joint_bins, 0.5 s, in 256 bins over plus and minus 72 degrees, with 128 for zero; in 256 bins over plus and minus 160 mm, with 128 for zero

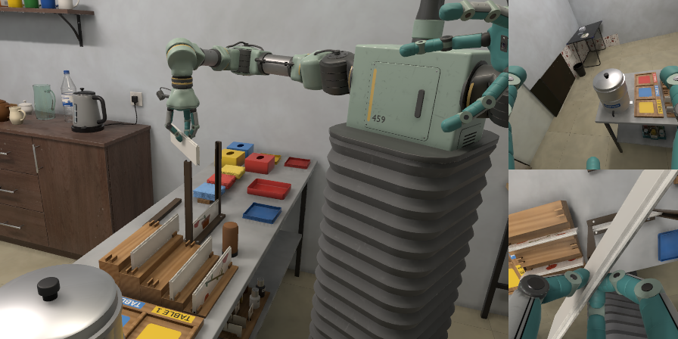R joints 71 90 -65 106 -130 120 -10, 340 -538 372, -3 -2 -100, -97 25 2, 4, tips 0 -12 145, 5 7 142, -4 7 143. L joints 59 59 -3 141 -122 93 -77, 422 210 657, 74 -61 -29, -59 -79 15, 142, tips 0 82 147, 71 -41 147, -71 -41 147. Torso joints 497. Base. Camera 957 450 694, -64 -69 -34, -75 66 4

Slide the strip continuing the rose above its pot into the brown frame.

128 149 118 134 139 114 174 80 128 128 128 128 128 128 128 128 128 128 128 128 128 128 128 128 255 128 128 128 128 128 128 128 128 128 128 128 128 128
